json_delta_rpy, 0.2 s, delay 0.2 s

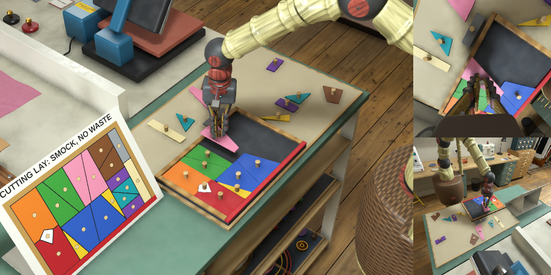R 600 237 96, 0 0 -100, -79 -61 0, 12. Base. Camera -300 1231 1354, 50 -52 -69, -73 -69 -1

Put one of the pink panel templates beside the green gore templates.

{"arm": {"position": {"x": -0.3, "y": 0.0, "z": 0.4}, "grip": 0.00}}
